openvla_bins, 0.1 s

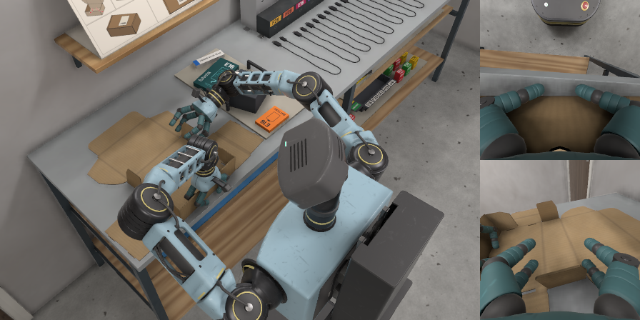R -182 -88 1436, -69 72 -9, -61 -51 60, 69, tips 19 -43 129, 19 43 129, -19 43 129, -19 -43 129. L -95 109 1361, 3 62 78, -64 61 -46, 37, tips 18 26 111, 19 -27 111, -19 -26 110, -19 25 110. Base. Camera 1122, -3 -63 -78

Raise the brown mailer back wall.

134 127 119 124 124 128 158 128 128 128 128 128 128 128 128 128 128 128 128 128 128 128 128 128 128 87 128 128 128 128 128 128 128 128 128 128 128 128 128 128 128
